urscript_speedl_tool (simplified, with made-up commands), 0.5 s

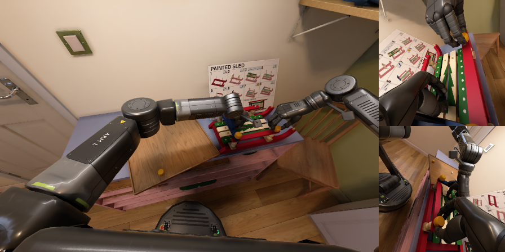R 395 443 351, 0 100 -1, -100 0 10, 24, tips 15 29 125, 24 68 126, 6 67 125, -10 41 66, -21 39 59. L 236 500 399, 0 100 0, -74 0 -68, 15, tips 14 -32 124, 24 -61 126, 7 -62 125, -10 -40 66, -21 -39 60. Base. Head 3 49. Camera 579, 0 78 63, 100 0 0

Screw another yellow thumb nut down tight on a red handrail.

right: speedl(in_tool([0.002, -0.001, -0.001, 0.00, -0.01, 1.79]), a=5)
right: rq_move(241)
right: set_thumb([0.004, 0.032, -0.010])
right: set_index([-0.003, -0.017, -0.004])
right: set_middle([0.000, -0.014, -0.004])
right: set_ring([0.000, 0.000, -0.009])
right: set_little([0.002, 0.001, -0.010])
left: speedl(in_tool([0.001, 0.001, 0.000, 0.00, 0.00, 0.00]), a=5)
left: rq_move(172)
left: set_thumb([0.000, 0.000, 0.000])
left: set_index([0.000, -0.002, -0.001])
left: set_middle([0.000, 0.000, 0.000])
left: set_ring([0.000, 0.000, 0.000])
left: set_little([0.000, 0.000, 0.000])
set_base([0.000, 0.000, 0.000])
set_head([0.00, 0.00])
